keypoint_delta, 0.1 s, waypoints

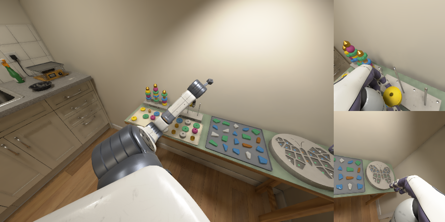R 365 184 138, 0 100 0, 89 0 46, 96, tips 15 -12 123, 21 106 124, 4 106 125, -13 107 122, -28 104 102. L 160 441 608, 28 95 16, 49 0 -87, 22, tips 15 -21 124, 15 -71 126, 6 -45 62, -10 -43 56, -22 -42 51. Base. Head 63 40. Camera 608, 0 64 77, 100 0 0

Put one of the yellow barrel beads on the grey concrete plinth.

R500500500500500500500501500 L566487527495499507512499484t501489498i501512498m500500500r500500500l501501500 B500500500 E496499
